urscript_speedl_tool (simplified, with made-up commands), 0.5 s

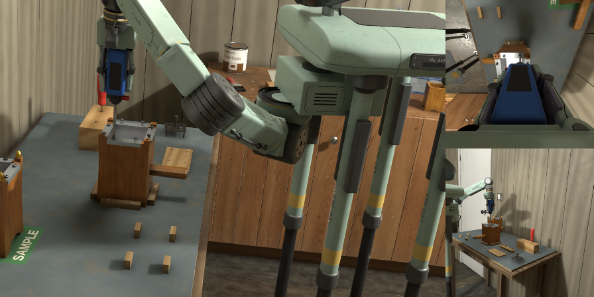R -193 491 1472, 0 99 11, -100 -1 4, 41. Base. Camera 816, 4 39 92, 99 -10 0

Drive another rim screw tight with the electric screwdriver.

speedl(in_tool([0.000, 0.000, 0.003, 0.00, 0.00, 0.00]), a=5)
rq_move(195)
set_base([0.000, 0.000, 0.000])
